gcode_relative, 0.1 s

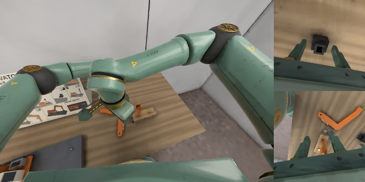R 291 54 204, -1 1 -100, 67 74 0, 51. L 575 122 45, 0 -1 -100, 22 -97 0, 68. Base. Camera 140 -4 555, 63 -3 -78, -5 -100 0

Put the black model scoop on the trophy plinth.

T2 G91 G1 X0.0 Y-0.3 Z-0.5
